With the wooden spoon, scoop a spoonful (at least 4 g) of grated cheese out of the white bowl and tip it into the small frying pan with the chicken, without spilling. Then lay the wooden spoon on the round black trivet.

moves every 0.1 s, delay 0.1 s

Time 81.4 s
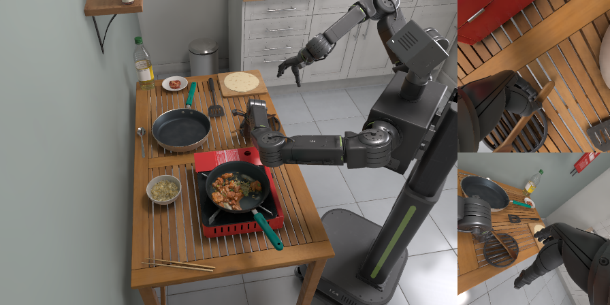C544 R559697555500600500431500572080t513490603i518589604m503590605r489590602l476588586e638632576 L514762556470557576485418556000t513468604i517457604m504458605r490460601l478436594e535704465

Lt502461474l498488498
hold
hold
L499502500499499500500
L499499499498499499500l497487497
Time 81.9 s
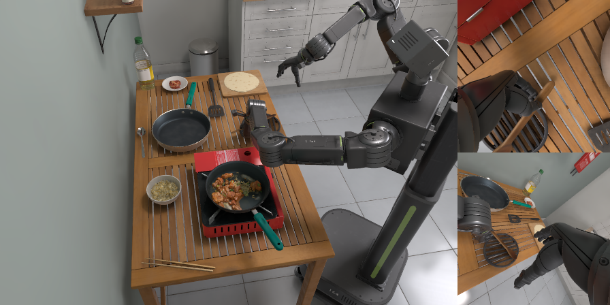C544 R559697556500600500431500572080t513490603i518589604m503590605r489590602l476588586e638632576 L514763556471558576485418556000t513468604i517457604m504458605r490460601l478437594e535704466

L499498496496499497500
L499498494496500496500
L499499491496500496500
L499501492497500496500
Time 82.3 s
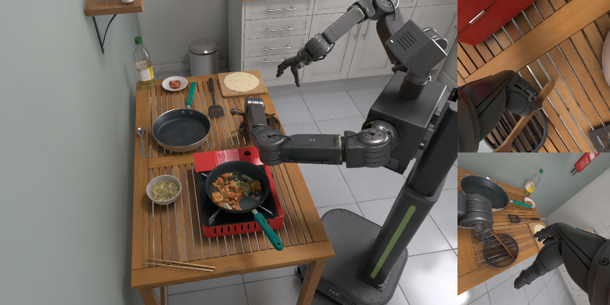C544 R559697556500600500431500572080t513490603i518589604m503590605r489590602l476588586e638632576 L514762555473562574481422559000t513468604i517457604m504458605r490460601l476433594e535703466

L499504494
L499506496
L499506498t502462475m501512492r500503499l502499500
L500504499
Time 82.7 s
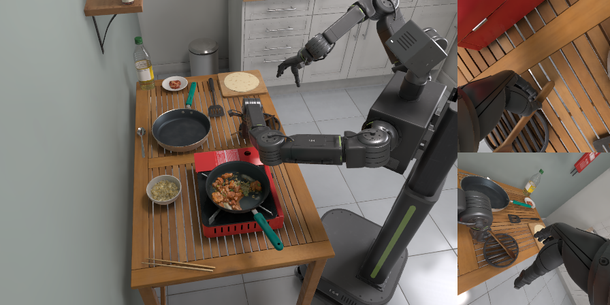C544 R559697556500600500431500572080t513490603i518589604m503590605r489590602l476588586e638632576 L513764553475564572478424561000t513468604i517457604m504458605r490460601l475427592e535704466

L501502499
hold
Lm501513492r501504498
hold
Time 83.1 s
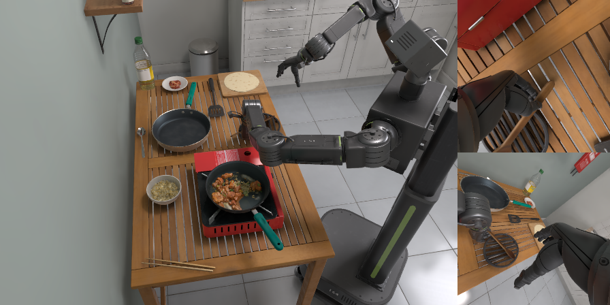C544 R559697556500600500431500572080t513490603i518589604m503590605r489590602l476588586e639632576 L513765553475564572479423561000t513468604i517457604m503458605r489460601l476427592e535704466

hold
Lm500512493
hold
L500500499
Lm499511493
hold
Lm499510494
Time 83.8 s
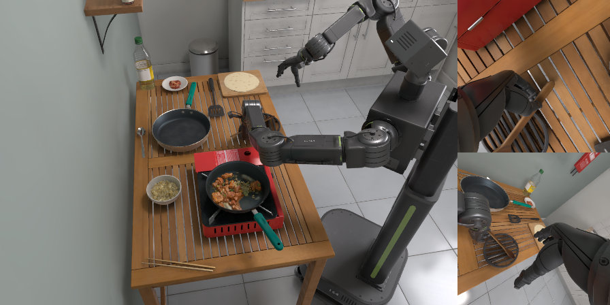C544 R559697556500600500431500572080t513490603i518589604m503590605r489590602l476588586e638632576 L513765553475564572479423561000t513468604i517457604m506458605r490460601l477427592e535704466

hold
hold
Lt500479490i499511494m500505497r501502499
Lt500501500i500501500m501500500r500501500l500501500
Li500499500m500499500r500499500l500499500
